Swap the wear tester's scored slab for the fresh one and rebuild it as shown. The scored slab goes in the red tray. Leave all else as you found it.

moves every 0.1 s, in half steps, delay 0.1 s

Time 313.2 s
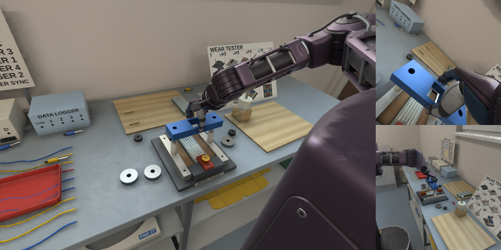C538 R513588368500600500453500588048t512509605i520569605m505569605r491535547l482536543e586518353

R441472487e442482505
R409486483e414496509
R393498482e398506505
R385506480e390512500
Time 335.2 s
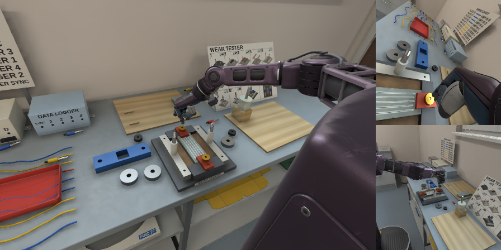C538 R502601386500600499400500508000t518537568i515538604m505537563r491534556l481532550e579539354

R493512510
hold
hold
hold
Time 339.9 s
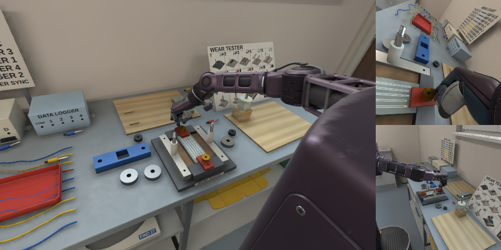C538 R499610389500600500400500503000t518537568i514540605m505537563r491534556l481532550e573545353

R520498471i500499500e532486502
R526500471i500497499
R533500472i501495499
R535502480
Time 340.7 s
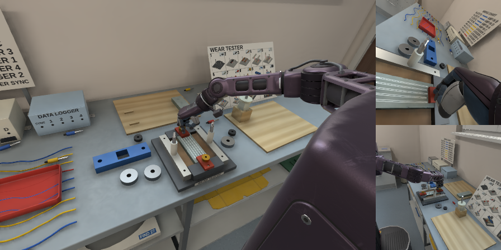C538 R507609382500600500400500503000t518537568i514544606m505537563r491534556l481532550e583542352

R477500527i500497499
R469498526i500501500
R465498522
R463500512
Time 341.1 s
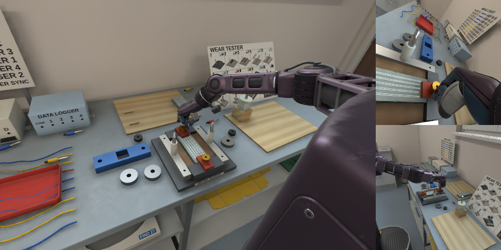C538 R506609388500600500400500503000t518536568i516530600m505537563r491534556l481532550e579544353

R466500502i498511505
R475502487i497513506
R491502476i497515506
R508500470i498510503
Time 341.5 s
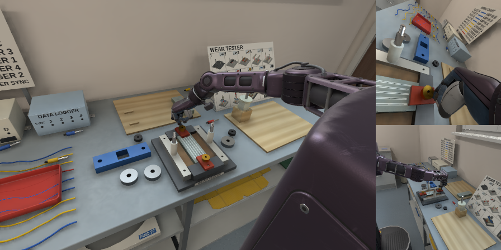C538 R500609390500600500400500503000t518537568i515537603m505537563r491534556l481532550e573545353

R520498469i499506502
R526500471i500498500e540484500
R531502472i501493498
R531502482i502488497
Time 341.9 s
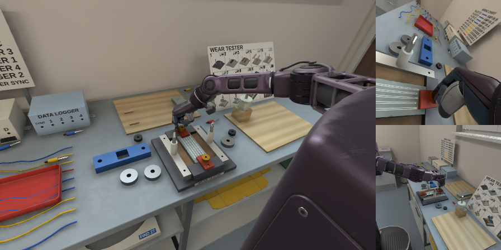C538 R502609385500600500400500503000t518537568i512553607m505537563r491534556l481532550e578543353

R532502494i502485496
R525502509i502483496
R513502521i502482495
R498502532i502484495
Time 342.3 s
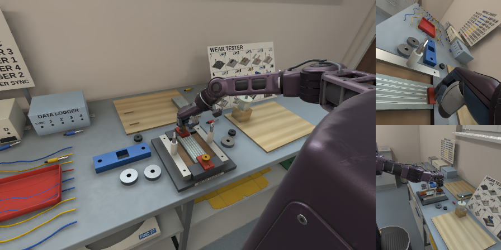C538 R506609382500600500400500503000t518537568i513550607m505537563r491534556l481532550e583542352

R484500539i501489496
R470500532
R463500522
R462498510i499503501
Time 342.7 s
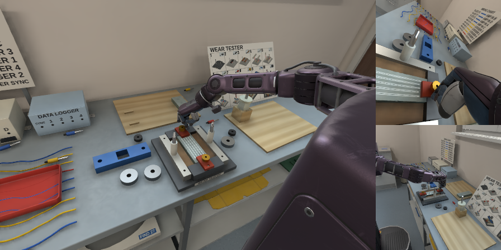C538 R506610388500600500400500503000t518536568i516529600m505537563r491534556l481532550e579544353

R466500502i498509504
R476500495i499507503
Ri498510504
Ri498507502
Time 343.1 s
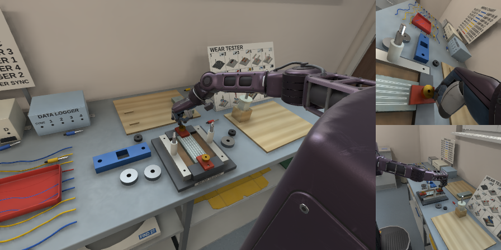C538 R500610390500600500400500503000t518537568i516534602m505537563r491534556l481532550e572545353

Ri499504502
R500498498
R498498494i500500501
R497498486i500499500
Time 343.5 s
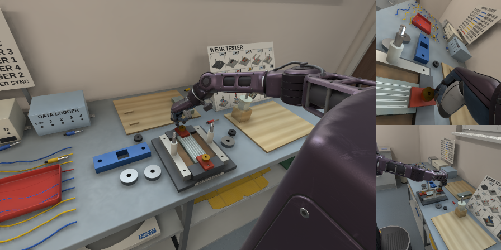C538 R500610390500600500400500503000t518537568i514541605m505537563r491534556l481532550e572545353

R505498478
R514498471
R522500469
R530500468e540486500
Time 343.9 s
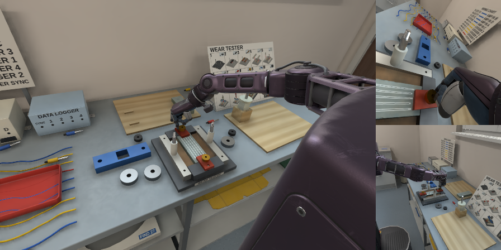C538 R500609387500600500400500503000t518537568i514545606m505537563r491534556l481532550e575544353

R535500476i501494498
R537500486i502490498
R530502502i502487497
R517500515
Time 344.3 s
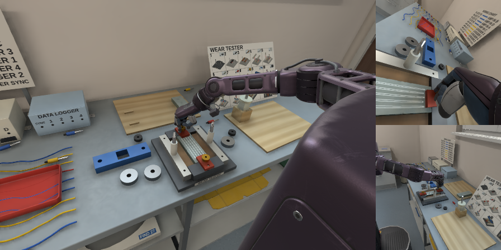C538 R505609382500600500400500503000t518537568i514548607m505537563r491534556l481532550e582542353

R499500526i501491497
R483500525i500496499
R473500525
R467500524i499501501
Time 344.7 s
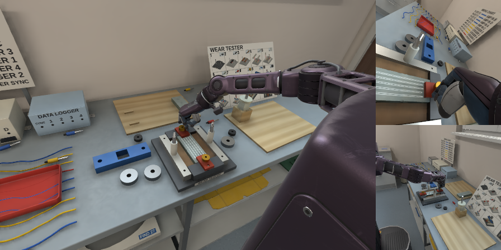C538 R507609386500600500400500503000t518537568i516534602m505537563r491534556l481532550e581543353

R461498518i499505502
R460500508
R468500494i498509504
R483502483i498509504
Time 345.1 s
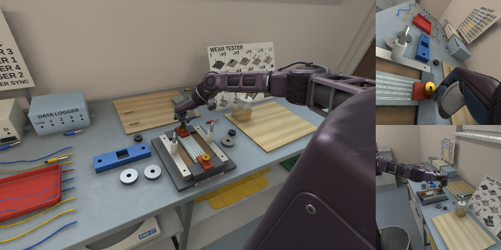C538 R502609391500600500400500503000t518536568i516531601m505537563r491534556l481532550e574545353

R501498474i498507503
R516498471i499504501
R524498471
R530500470i500498500e540486500
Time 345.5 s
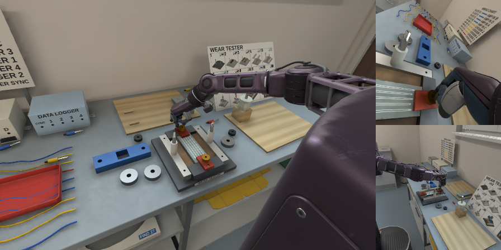C538 R500609387500600500400500503000t518537568i514544606m505537563r491534556l481532550e575544353

R537500476i500497499
R537502486i501493498
R528502500i502487497
R517502515i502484496
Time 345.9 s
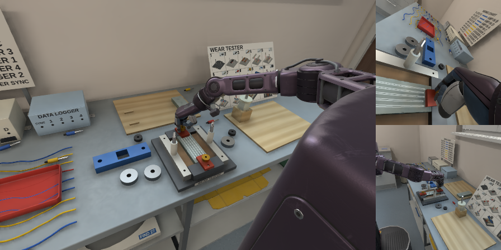C538 R505609382500600500400500503000t518537568i513555608m505537563r491534556l481532550e582542353

R503502526i501486496
R486500529i501493498
R473500527i501496499
R467500526i500499500
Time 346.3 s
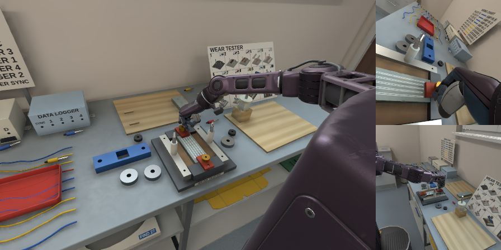C538 R507609386500600500400500503000t518537568i516534602m505537563r491534556l481532550e581543353

R463500518
R462500506i499503501
R472500492i499503501
R487500483i500502501
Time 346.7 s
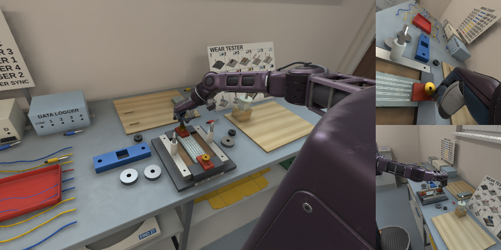C538 R501609391500600500400500503000t518536568i515535603m505537563r491534556l481532550e574545353

R503498476i499503501
R516498471
R524500467i499502501
R534502470e542486500
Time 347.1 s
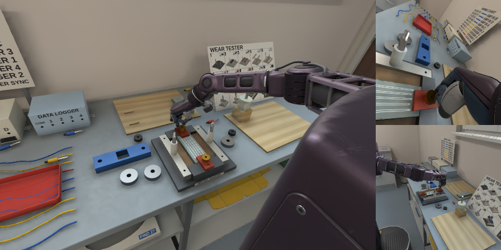C538 R500609387500600500400500503000t518537568i514543605m505537563r491534556l481532550e575544353

R537502478
R538502490i501494499
R528502506i501494498
R511500515i501495498
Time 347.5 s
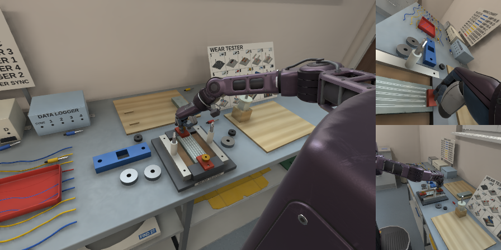C538 R506609382500600500400500503000t518537568i514543605m505537563r491534556l481532550e582542353

R495500520
R481498523i500497499
R473498525i500499500
R467500524i499504502
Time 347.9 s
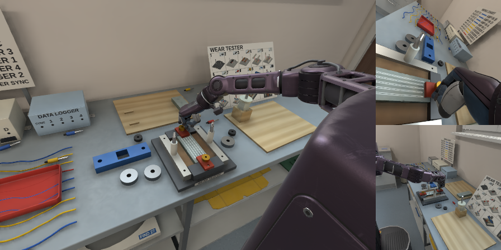C538 R507609386500600500400500503000t518537568i516532601m505537563r491534556l481532550e581543353

R463502518
R462502506
R472502492i498508504
R487498483i499507502
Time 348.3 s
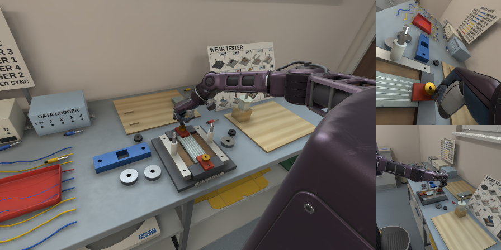C538 R501609390500600500400500503000t518537568i515535602m505537563r491534556l481532550e573545353

R505496478i499504501
R517498473
R522500469
R532500470e542484500
